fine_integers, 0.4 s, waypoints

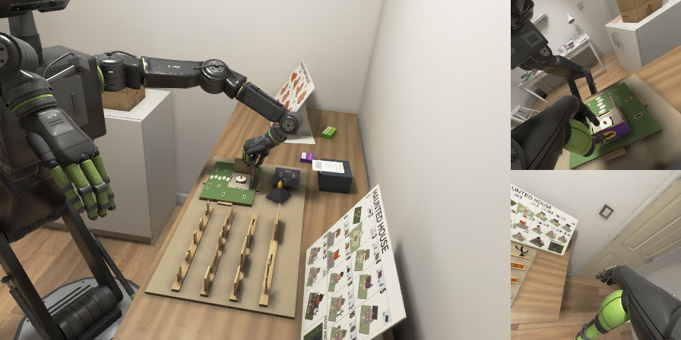R 534 -227 428, 0 0 -100, 100 0 0, 96, tips 15 -12 123, 21 106 124, 4 106 125, -13 107 122, -28 104 102. L 395 502 99, -10 7 -99, 87 50 -5, 7, tips 15 -31 124, 15 -63 125, 7 -43 74, -10 -40 66, -22 -39 60. Base. Camera 1039 -524 806, -45 73 -52, 83 56 7
53442,-22677,42823,-22200,-22210,39,9600,1493,-1203,12307,2112,10564,12424,395,10632,12533,-1255,10667,12163,-2815,10435,10223,39468,50153,9913,-15172,-26094,-155,736,1507,-3082,12449,1524,-6307,12527,658,-4329,7429,-1008,-3999,6587,-2151,-3889,5965,0,0,0

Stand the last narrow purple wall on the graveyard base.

53392,-22673,42848,-22203,-22212,13,9600,1492,-1200,12307,2113,10562,12425,393,10631,12533,-1256,10666,12164,-2816,10434,10224,40512,48326,12996,-11935,-27841,118,774,1509,-3045,12420,1544,-6365,12551,653,-4335,7446,-1014,-3988,6584,-2063,-3890,5883,-2,19,-4
